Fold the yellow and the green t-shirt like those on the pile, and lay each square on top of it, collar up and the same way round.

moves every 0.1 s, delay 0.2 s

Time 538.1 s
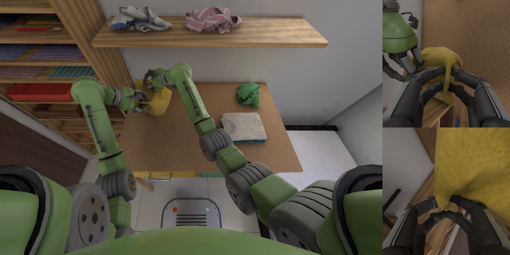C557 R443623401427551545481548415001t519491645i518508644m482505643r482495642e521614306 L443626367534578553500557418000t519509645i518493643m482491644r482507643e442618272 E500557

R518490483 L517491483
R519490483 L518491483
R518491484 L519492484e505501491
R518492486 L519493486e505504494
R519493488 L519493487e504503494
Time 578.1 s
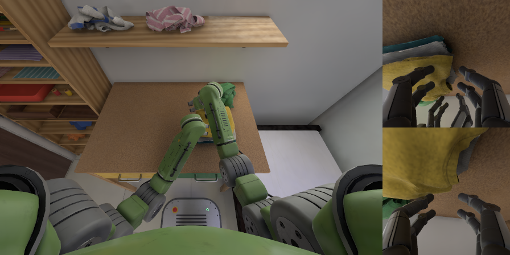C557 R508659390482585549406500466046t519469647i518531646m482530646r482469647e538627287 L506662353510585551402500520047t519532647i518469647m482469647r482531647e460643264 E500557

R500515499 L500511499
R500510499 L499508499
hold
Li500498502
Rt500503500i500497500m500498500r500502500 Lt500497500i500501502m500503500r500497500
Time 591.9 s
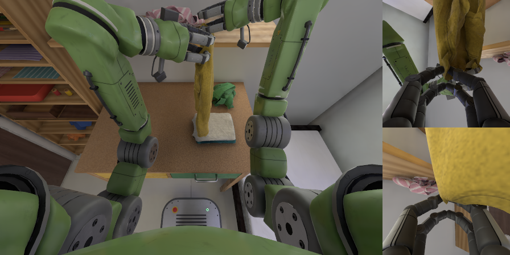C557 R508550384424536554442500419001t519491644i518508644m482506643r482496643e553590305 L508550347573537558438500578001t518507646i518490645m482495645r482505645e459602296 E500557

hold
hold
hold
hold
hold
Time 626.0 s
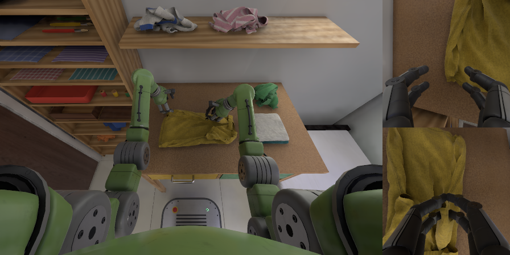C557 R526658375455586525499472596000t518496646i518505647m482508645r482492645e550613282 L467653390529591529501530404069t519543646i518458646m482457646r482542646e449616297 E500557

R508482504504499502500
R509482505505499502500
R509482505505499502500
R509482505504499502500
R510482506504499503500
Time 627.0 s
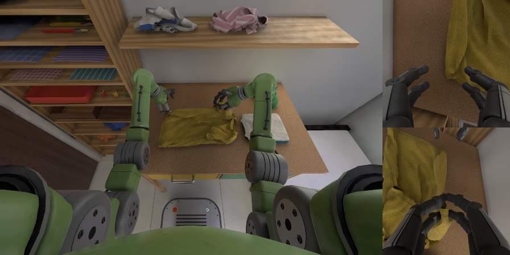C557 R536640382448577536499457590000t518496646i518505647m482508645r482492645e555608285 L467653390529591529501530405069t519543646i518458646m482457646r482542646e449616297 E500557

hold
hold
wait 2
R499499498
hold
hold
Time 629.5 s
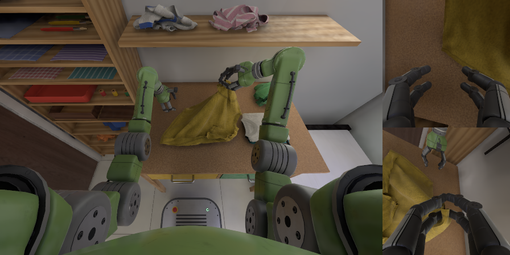C557 R537609385440566544499444583000t518496646i518505647m482508645r482492645e558602289 L470658395529593523501524403060t519538646i518462647m482462647r482538646e450612303 E500557

R500499499
hold
hold
hold
hold
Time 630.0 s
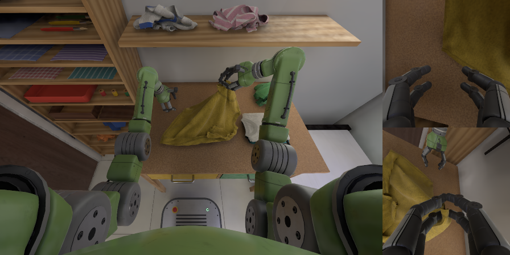C557 R537610385439566544499444583000t518496646i518505647m482508645r482492645e558602289 L470658395529593523501524403060t519538646i518462647m482462647r482538646e450612303 E500557

hold
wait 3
R496486494503499501500 L498490494503501498500
R492472490505499501500 L497482488506502495500
R491465487506499501500 L497478485507502494500
R491465487506499501500 L497479485507502495500
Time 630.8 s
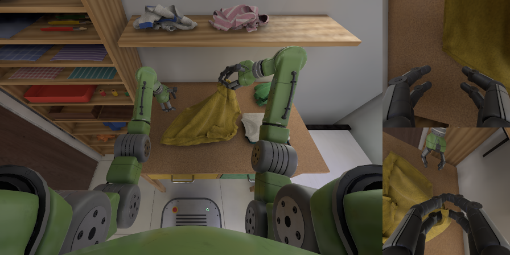C557 R535604383439564546499441581000t518496646i518505647m482508645r482492645e558601288 L469654392532591527500528404060t519538646i518462647m482462647r482538646e449613299 E500557

R491467489506499501500 L497480487506502495500
R492469490505499501500 L497482488506502495500
R492469491505499501500 L498483488506503495500
R492469491506499501500 L499483487506503495500
R492469490506499501500 L498484487507502494500
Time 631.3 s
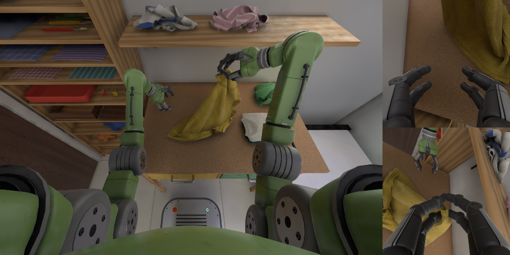C557 R530585378437557552499432574000t518496646i518505647m482508645r482492645e557597286 L468643386542583537500541409060t519538646i518462647m482462647r482538646e447616290 E500557

R493470490506499501500 L499485487507502494500
R494471492506499501500 L499488488506502495500
R495473493505499501500 L499489489505502495500
R495473494505499501500 L499491489502500493500
R495474495505500500500 L499492489499497491500t500501500i500500499m500500499
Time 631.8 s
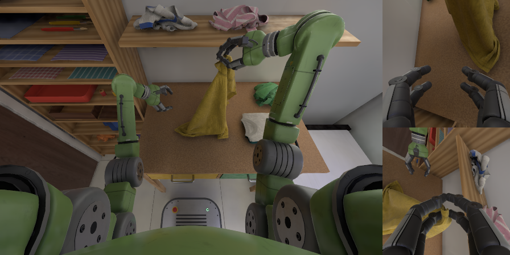C557 R527571375435551556499426567000t518496646i518505647m482509645r482492645e557595288 L468636381550574544501551414060t519538646i518462647m482462647r482538646e445619282 E500557

R495474494505500500500 L500493488497494490500
R495474494504499501500 L499492488496493490500i500499500m500499500
R495474494504499501500 L500493488496494490500
R496475494504500500500 L501493489496494490500r500501500
R496475495505499500500 L501493489495494490500
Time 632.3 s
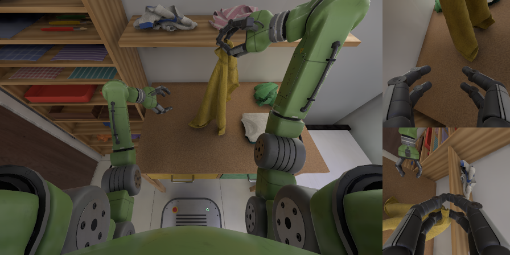C557 R525558373434546559499421561000t518496646i518505647m482509645r482492645e557591290 L468632375558567546518545413061t519538646i518461647m482461647r482538646e444620276 E500557

R496475495505499501500e501494503 L501493489495494490500e500504492
R496476495504499501500 L501495489495494490500
R496476495504500500500m500467479 L501495489496493491500t500501500i500499500m500499500
R496477495504500500500 L502494489496493491500
R496477495505500501500 L503495489496494490500
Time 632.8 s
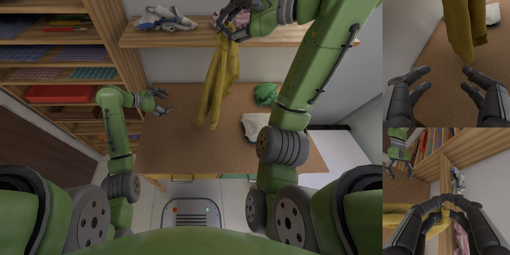C557 R522546371433542562499417555000t518496646i518505647m482509645r482492645e557585293 L469629370564560548535533413062t519539646i518461647m482461647r482539646e444622270 E500557

R497477495505499501500 L503495489496494490500
R497478496505499501500 L502496489496494490500t500501500r500501500
R498479497504499500500 L503496489496494490500
R498480497504500500500 L503497489495494490500
R498480497505500501500 L503497490495494490500
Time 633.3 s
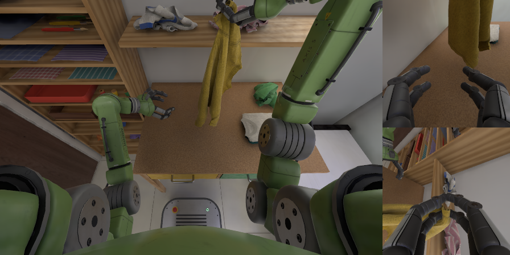C557 R521534369432536564499413549000t518496646i518505647m482509645r482492645e557580295 L470627365568552552550519416063t519540646i518461647m482461647r482539646e446623263 E500557

R497480497505500501500 L504498490496493490500i500499500m500499500r500501500
R498480498505499500500 L504499489496493490500
R499482498504499500500 L504499490496494491500
R500489498503500501500 L502499494498497494500
hold
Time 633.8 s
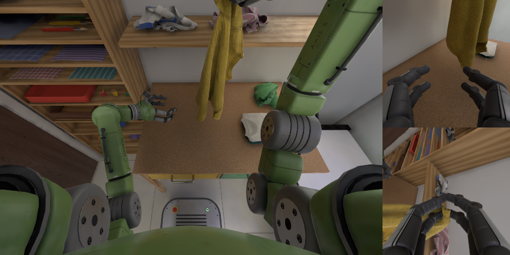C557 R520524369431531566499409542000t518496646i518505647m482509645r482492645e557575298 L472626360570545556562502422064t519540646i518460647m482460647r482540646e448624255 E500557

L500500499
L500500499500500500500
hold
hold
hold
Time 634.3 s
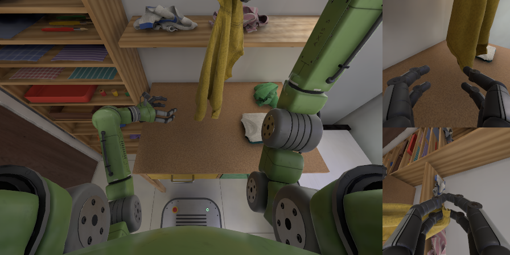C557 R520523369431530566500409541000t518496646i518505647m482509645r482492645e557575297 L472626359570543556563500422064t519540646i518460647m482460647r482540646e448624254 E500557

hold
hold
L500499499
hold
hold
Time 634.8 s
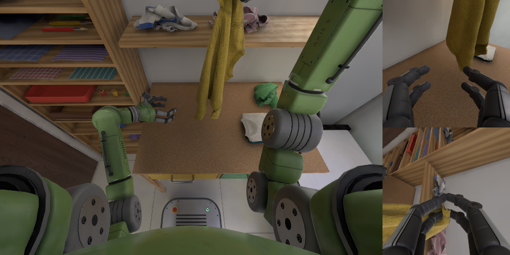C557 R520523369431530566500409541000t518496646i518505647m482509645r482492645e557575297 L472626359570543556563500422064t519540646i518460647m482460647r482540646e448624254 E500557

hold
hold
hold
hold
hold
hold
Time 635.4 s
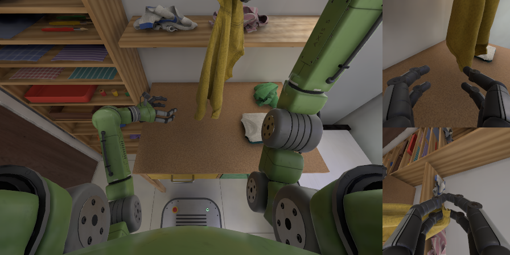C557 R520523369431530566500409541000t518496646i518505647m482509645r482492645e557575297 L472626359570543556563500422064t519540646i518460647m482460647r482540646e448624254 E500557

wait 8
B496500500
B485499501
B469498501
B455498501
B446497501
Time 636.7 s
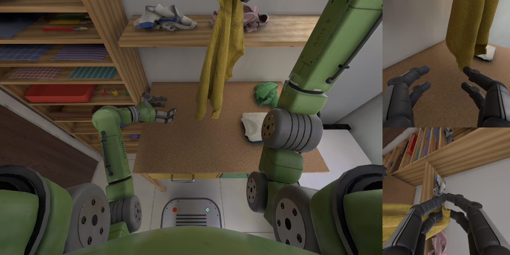C557 R520524368431530566500409541000t518496646i518505647m482509645r482492645e558575292 L473627358570544556563500422064t519540646i518460647m482460647r482540646e448624248 E500557

B443497502
B445497502
B454498501
B468498501
R499503508 B484499501
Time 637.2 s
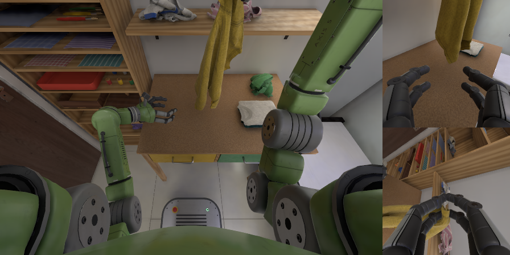C557 R520522369431529567500408540000t518496646i518505647m482509645r482492645e557575298 L472625360570543557563501422064t519540646i518460647m482460647r482540646e448624254 E500557

hold
hold
hold
hold
hold
